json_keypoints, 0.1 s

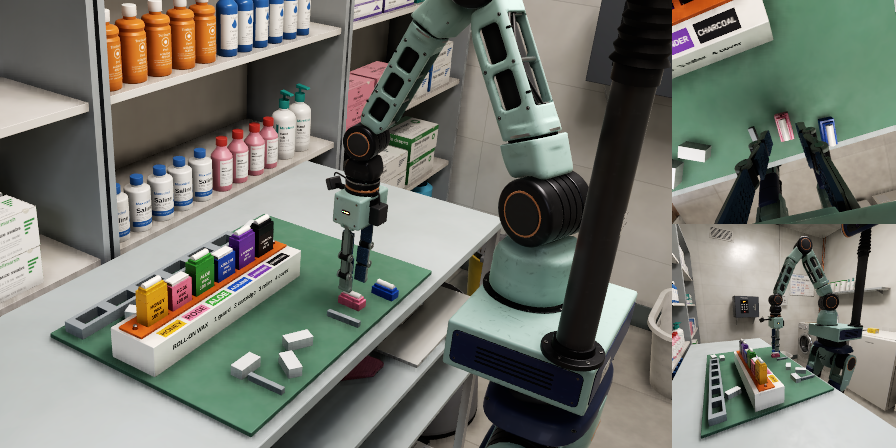R 383 -60 78, 1 1 -100, -7 -100 -1, 41. Base. Camera -249 1133 847, 44 -78 -44, -85 -52 6
{"arm": {"points": [381.7, -60.7, 197.7, 385.0, -29.5, 77.9, 380.6, -90.4, 77.5]}, "base": [0.0, 0.0, 0.000]}

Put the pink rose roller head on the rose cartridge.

{"arm": {"points": [382.7, -60.4, 180.7, 385.0, -29.5, 60.8, 380.6, -90.4, 60.6]}}
